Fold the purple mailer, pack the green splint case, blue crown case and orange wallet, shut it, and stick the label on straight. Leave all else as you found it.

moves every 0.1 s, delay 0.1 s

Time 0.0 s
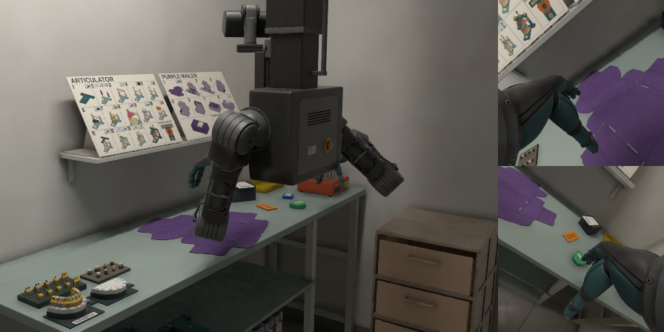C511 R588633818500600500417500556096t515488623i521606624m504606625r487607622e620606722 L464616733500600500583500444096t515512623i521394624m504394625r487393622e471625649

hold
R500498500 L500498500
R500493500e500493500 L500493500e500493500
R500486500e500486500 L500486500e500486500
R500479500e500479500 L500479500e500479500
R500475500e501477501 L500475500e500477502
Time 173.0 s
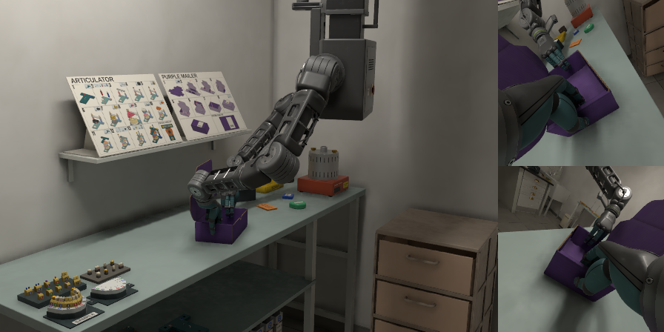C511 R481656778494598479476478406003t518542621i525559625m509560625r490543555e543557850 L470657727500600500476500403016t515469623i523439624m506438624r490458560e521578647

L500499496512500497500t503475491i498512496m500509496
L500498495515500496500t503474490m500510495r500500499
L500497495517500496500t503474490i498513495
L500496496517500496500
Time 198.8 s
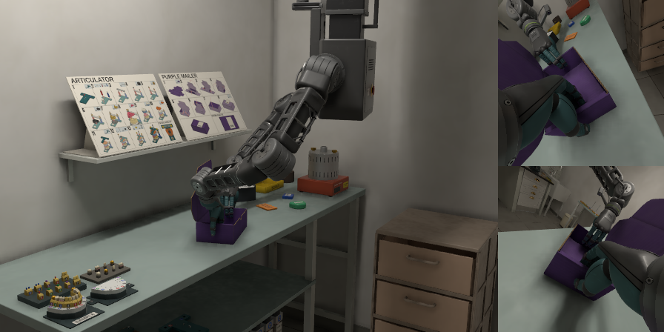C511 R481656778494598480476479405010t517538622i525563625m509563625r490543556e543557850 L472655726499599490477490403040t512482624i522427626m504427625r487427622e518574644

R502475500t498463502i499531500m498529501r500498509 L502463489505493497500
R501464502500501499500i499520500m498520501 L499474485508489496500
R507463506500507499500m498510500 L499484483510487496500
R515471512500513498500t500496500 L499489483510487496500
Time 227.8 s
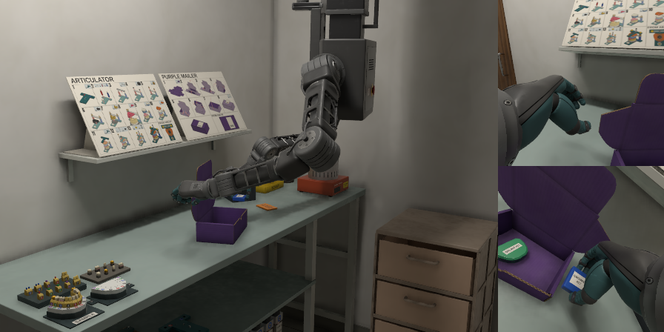C511 R488639781500600500402500521045t515511624i524571625m506571625r490542556e579584842 L447623705474569567594533503035t515478625i523428625m506428625r490460567e546563620

R473507452e469508456
R480521463e478505464
R488535478e488504473
R495545491e497504482
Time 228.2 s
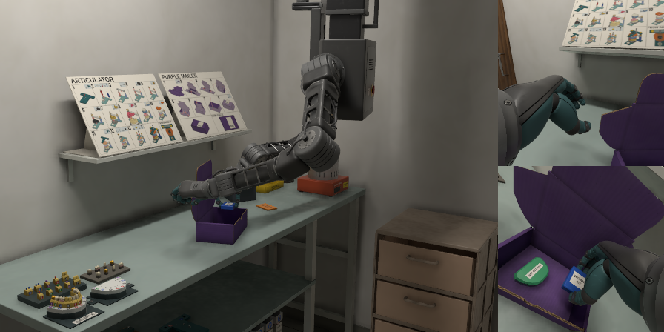C511 R478644763500600501402500521045t515511624i524571625m506571625r490542556e567588825 L447623705474569567594533503035t515478625i523428625m506428625r490460567e546563620

R499545498e500503487
R500537500
R501526501
R500513501
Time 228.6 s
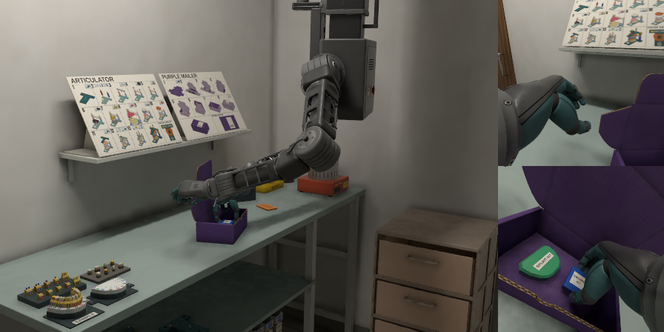C511 R478660762500600501402500521045t515511624i524571625m506571625r490542556e566589819 L448623705474569567595533503035t515478625i523428625m506428625r490460567e546563620

hold
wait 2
R500500500
Rt500510499i499496499m500495499
Rt500501500i500499500m500499500
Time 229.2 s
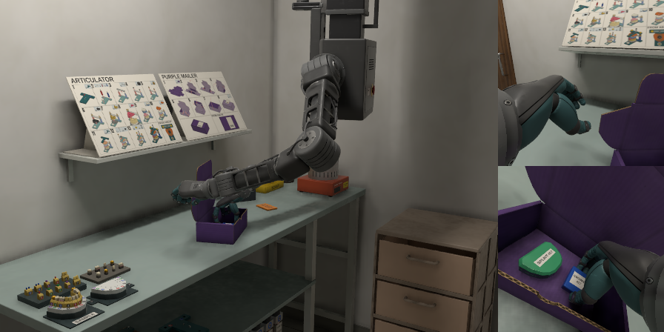C511 R478663762500600500402500521045t515511624i524571625m506571625r490542556e566590818 L447623705474569567595533503035t515478625i523428625m506428625r490460567e546563620

Rt500498500i500502500m500502500
Rt500496500i500504500m500504500
Rt500491500i500514500m500516500r500499502
Rt500483499i500522500m500524499r500499505
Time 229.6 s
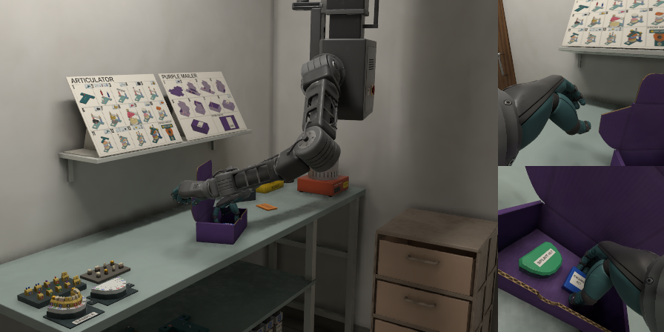C511 R478663762500600500402500521050t515509624i524574625m506573626r490542556e566590818 L447623705474569567595533503035t515478625i523428625m506428625r490460567e546563620

Rt500490500m500519499r500499505
Rt500497500r500499506
Rr500499505
Rr500499504
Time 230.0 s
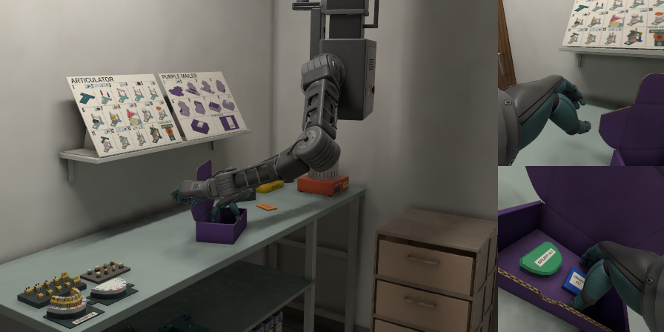C511 R478663762500600500402500521084t515495624i524594625m506594625r490541561e566590818 L447623705474569567595533503035t515478625i523428625m506428625r490460567e546563620

R500499500r500500503
R500497500
R500490500
R500479500
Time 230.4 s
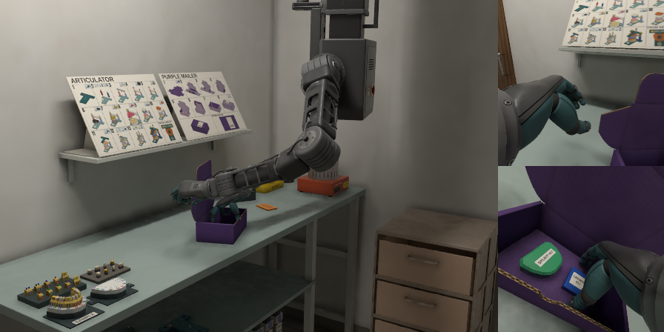C511 R478662762500600500402500521083t515498624i524595625m506595625r490540566e566590818 L447623705474569567595533503035t515478625i523428625m506428625r490460567e546563620

R500465501
R500451502e498496515
R506451511500497500500e502494525
R514462527500492500500e512491540
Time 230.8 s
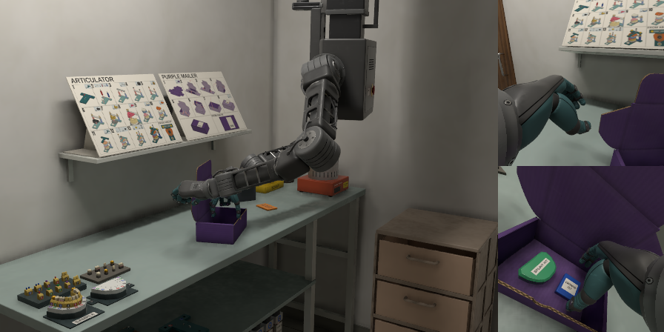C511 R478649762500600500402500521083t515498624i524595625m506596625r490540566e567589822 L448623705474569567595533503035t515478625i523428625m506428625r490460567e546563620

R524480543500488499500e524488553
R528492551500485499500e530482559
R529499553500484500500e533476559
R528502553500484500500e533470556
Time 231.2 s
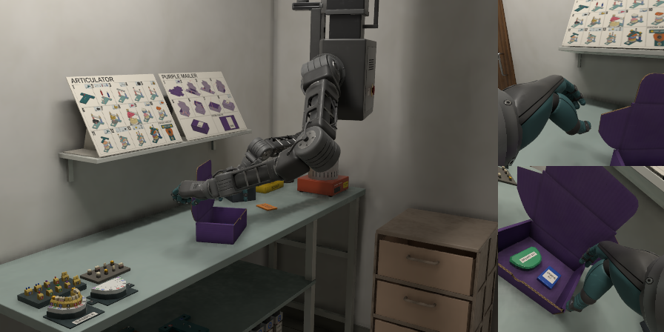C511 R485639777500600500400500507083t515498624i524596625m506596625r490540566e574584841 L448623705474569567595533503035t515478625i523428625m506428625r490460567e546563620

R529503554500484500500e532465552
R528503553500484500500e531460548
R528504553499485500500
R528504553499485499500
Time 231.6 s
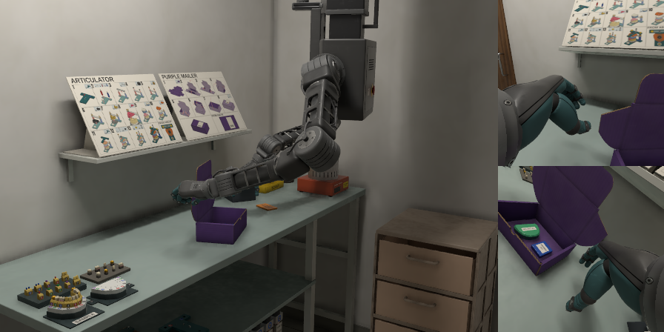C511 R497639798499600501401499484083t515498624i524596625m506596625r490540566e588571862 L447623705474569567595533503035t515478625i523428625m506428625r490460567e546563620

R529504554500484499500
R529504553500484500500
R527507551500485500500
R525513548499486500500
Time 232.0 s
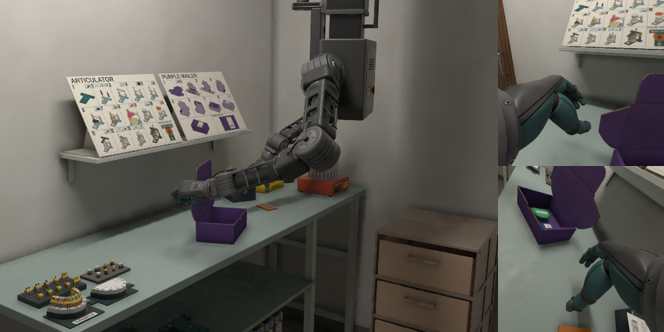C511 R508641819499600500407499463083t515498624i524596625m506596625r490540566e598552875 L447623705474569567595533503035t515478625i523428625m506428625r490460567e546563620

R520518540499488500500
R515521531500492500500
R512522521500494500500e489491504
R509519516500495500500
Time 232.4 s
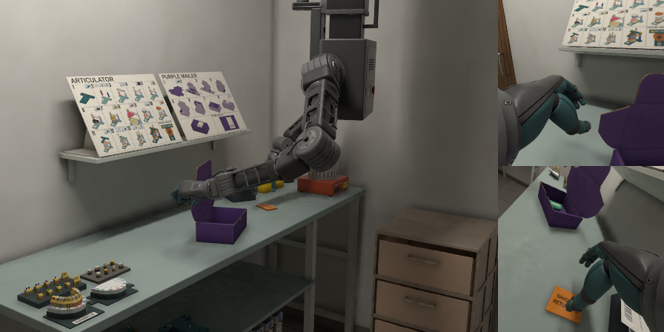C511 R517647836499600499415499448083t515498624i524596625m506596625r490540566e599541880 L448623705474569567595533503035t515478625i523428625m506428625r490460567e546563620

R504510511
hold
hold
hold
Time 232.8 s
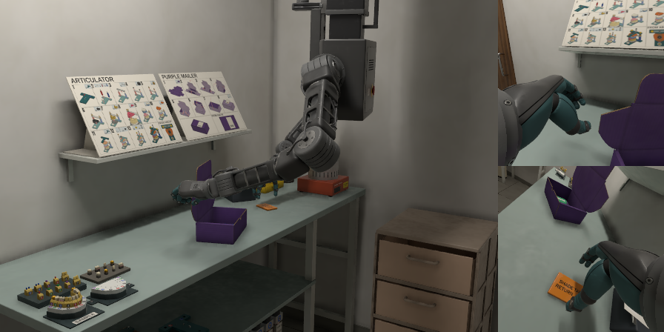C511 R519652841499600499417499444083t515498624i524596625m506596625r490540566e596539881 L447623705474569567594533503035t515478625i523428625m506428625r490460567e546563620

R502506505500498500500
R504511509500496500500
R503509508
hold
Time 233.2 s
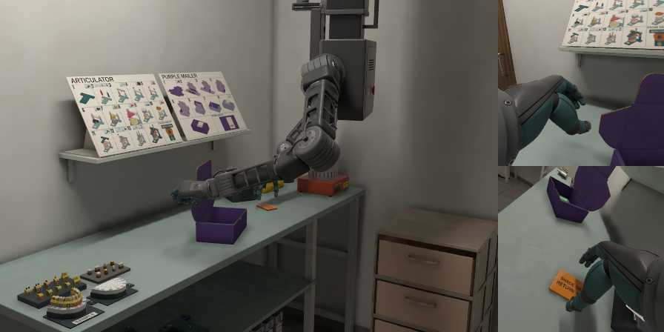C511 R520654842499600499418499442083t515498624i524596625m506596625r490540566e596540880 L447623705474569567594533503035t515478625i523428625m506428625r490460567e546563620

R500501500
hold
R500500500
R499504500500501500500t500505500i500494500m500494500
